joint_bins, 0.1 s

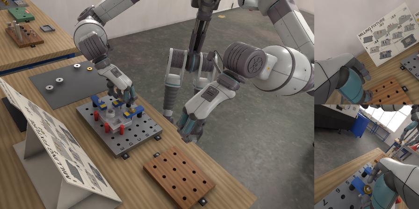R joints -14 47 15 127 77 -74 -43, 384 -337 71, 1 4 -100, 49 87 4, 23, tips 24 27 133, 25 86 135, 9 55 84. L joints 69 25 -61 103 53 -75 22, 666 -85 227, 0 0 -100, -71 71 0, 28, tips 22 -34 153, 34 -82 155, 9 -82 154. Torso joints 562. Camera 1188 -231 755, -76 4 -64, -4 99 12

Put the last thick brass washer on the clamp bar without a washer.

128 129 130 130 129 127 131 48 128 129 128 128 128 128 128 128 130 128 128 128 128 128 128 128 59 128 128 128 128 128 128 128 128 128 128
